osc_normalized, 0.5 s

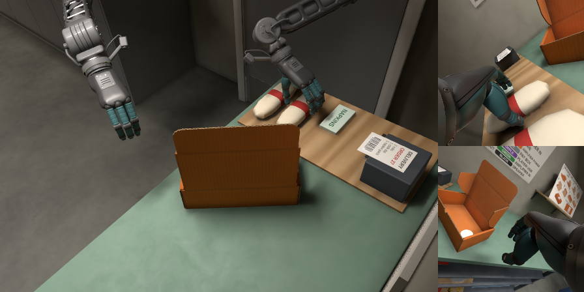R 584 -145 1008, 21 15 -97, 79 56 26, 40, tips 15 19 124, 21 74 125, 4 74 125, -12 74 121. L 345 254 874, 13 17 -98, -63 -75 -21, 79, tips 15 0 125, 21 -94 126, 4 -94 126, -13 -95 122. Base. Camera 1167 187 1608, -66 -15 -74, -13 99 -8

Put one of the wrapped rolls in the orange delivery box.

[0.000, 0.000, 0.000, 0.000, 0.000, 0.000, 0.17, 0.000, 0.000, 0.000, 0.000, 0.000, 0.000, 0.000, 0.000, 0.000, 0.000, 0.000, 0.000, -0.004, 0.000, -0.108, 0.000, 0.000, 0.000, -0.65, 0.000, 0.000, 0.000, 0.000, 0.000, 0.000, 0.000, 0.000, 0.000, 0.000, 0.000, 0.000, 0.000, 0.000, 0.000]
